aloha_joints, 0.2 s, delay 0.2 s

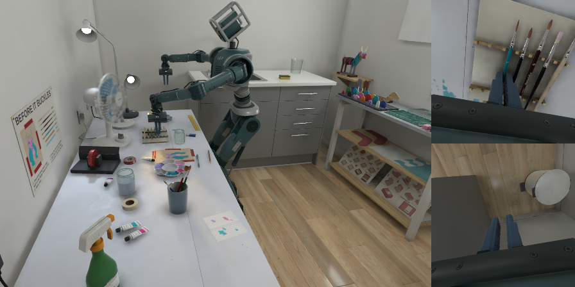R joints 72 77 -75 63 -93 85 75, 420 -624 149, 1 -1 -100, 100 0 1, 12. L joints 74 31 -96 75 81 -73 138, 525 173 28, -1 -1 -100, 100 2 -1, 5. Torso joints 369. Base. Camera 558 1793 685, -22 -88 -42, -97 22 3
[1.297, 0.537, -1.679, 1.313, 1.415, -1.269, 2.400, 0.04, 1.251, 1.346, -1.310, 1.097, -1.617, 1.485, 1.314, 0.11, 0.369, 0.000, 0.000, 0.000]

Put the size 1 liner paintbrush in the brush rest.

[1.297, 0.536, -1.678, 1.312, 1.416, -1.270, 2.401, 0.18, 1.251, 1.346, -1.310, 1.097, -1.617, 1.485, 1.314, 0.11, 0.369, 0.000, 0.000, 0.000]
